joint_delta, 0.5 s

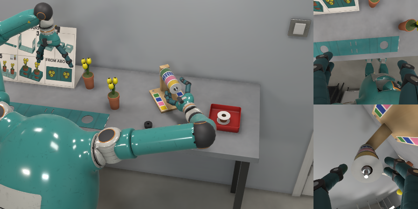R joints 120 105 -124 109 69 39 -114, 585 -321 126, 77 64 0, -45 55 -71, 75, tips 0 -46 146, 12 46 147, -12 45 147. L joints 139 69 -62 101 -56 115 -16, 408 163 289, 0 0 -100, 0 -100 0, 126, tips 0 75 145, 12 -74 147, -12 -74 147. Torso joints 381. Base. Camera -768 -719 1272, 70 25 -66, 32 -95 -2

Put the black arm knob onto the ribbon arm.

R488566502523423506548501t500499500i500500500m500500500 B500500500
